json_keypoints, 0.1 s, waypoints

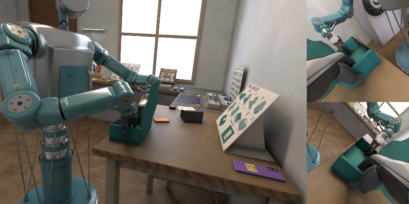R 475 -98 836, 0 0 -100, -4 100 0, 40, tips 15 25 124, 21 79 126, 4 80 125. L 464 116 836, 0 0 -100, -1 100 0, 4, tips 15 -45 123, 22 -64 125, 4 -63 123. Base. Camera 743 -734 1152, -25 94 -23, 96 28 8
{"right": {"points": [474.7, -98.0, 955.8, 475.7, -127.8, 835.8, 473.6, -68.3, 835.8], "thumb": [15.1, 24.7, 124.1], "index": [20.9, 79.1, 125.6], "middle": [4.2, 79.6, 125.2]}, "left": {"points": [463.9, 116.0, 955.5, 463.9, 127.6, 835.5, 464.1, 104.0, 835.6], "thumb": [15.2, -44.9, 123.2], "index": [22.1, -63.8, 124.9], "middle": [3.8, -63.1, 122.6]}, "base": [0.0, 0.0, 0.000]}

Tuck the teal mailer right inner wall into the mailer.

{"right": {"points": [475.4, -100.0, 955.2, 476.4, -126.8, 835.0, 474.4, -71.5, 835.4], "thumb": [15.2, 28.2, 124.1], "index": [20.8, 78.6, 125.3], "middle": [4.1, 78.7, 125.3]}, "left": {"points": [463.8, 116.3, 955.4, 464.0, 126.0, 835.4, 464.2, 106.0, 835.5], "thumb": [18.0, -66.4, 112.9], "index": [21.1, -50.5, 120.6], "middle": [4.7, -53.8, 118.2]}, "base": [-0.1, 0.3, 0.001]}
